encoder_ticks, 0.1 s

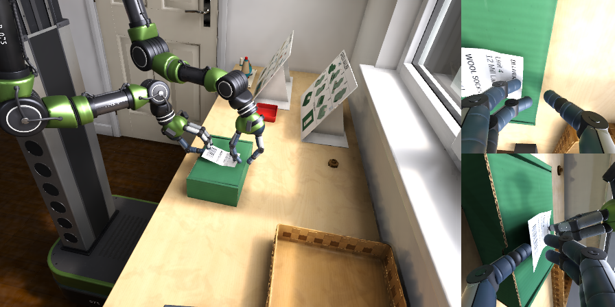R joints -49 -14 104 -16 -78 52, 429 -8 112, 87 -3 -49, 49 -2 87, 17, tips 0 -17 146, 12 16 147, -12 16 147. L joints -23 11 83 -2 -52 -150, 565 -22 103, -2 -30 -95, 100 0 -2, 22, tips 0 16 146, 12 -31 150, -12 -14 146. Torso joints 680. Base. Camera 650 -796 698, -14 79 -60, 98 21 5
1490,1889,3235,1865,1165,2645,17,0,-17,146,12,16,147,-12,16,147,1788,2175,2991,2020,1453,342,22,0,16,146,12,-31,150,-12,-14,146,680,0,0,2048

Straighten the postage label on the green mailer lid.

1487,1885,3244,1870,1156,2645,14,0,-15,144,12,16,147,-12,16,147,1787,2166,2975,2013,1493,345,5,0,16,146,12,-8,147,-12,-14,147,679,0,0,2048
